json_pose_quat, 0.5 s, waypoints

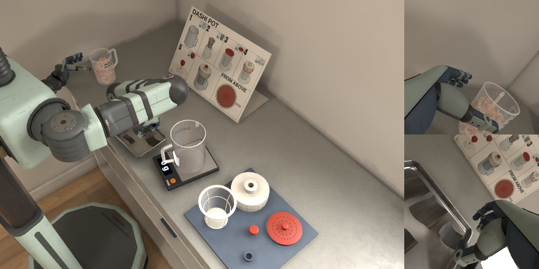R 391 -109 64, 0 -1 -100, 100 -6 0, 28, tips 13 11 92, 13 68 93, 5 36 62, -8 34 56. L 437 306 132, 93 -30 -18, -31 -95 0, 81, tips 12 11 103, 18 -89 104, 3 -90 106, -11 -90 102. Base. Camera -142 -815 1130, 47 40 -78, 65 -76 0
{"right": {"position": [0.391, -0.109, 0.064], "rotation": [0.004, 0.727, 0.686, -0.006], "gripper": 0.028, "thumb": [0.013, 0.011, 0.092], "index": [0.013, 0.068, 0.093], "middle": [0.005, 0.036, 0.062], "ring": [-0.008, 0.034, 0.056]}, "left": {"position": [0.437, 0.306, 0.132], "rotation": [0.102, 0.760, -0.119, 0.631], "gripper": 0.081, "thumb": [0.012, 0.011, 0.103], "index": [0.018, -0.089, 0.104], "middle": [0.003, -0.090, 0.106], "ring": [-0.011, -0.090, 0.102]}, "base": [0.000, 0.000, 0.000]}

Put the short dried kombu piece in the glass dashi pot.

{"right": {"position": [0.391, -0.110, 0.035], "rotation": [0.004, 0.727, 0.687, -0.003], "gripper": 0.029, "thumb": [0.013, 0.010, 0.091], "index": [0.013, 0.068, 0.091], "middle": [0.005, 0.036, 0.063], "ring": [-0.008, 0.034, 0.055]}, "left": {"position": [0.437, 0.306, 0.131], "thumb": [0.013, 0.011, 0.104], "index": [0.018, -0.088, 0.105]}}
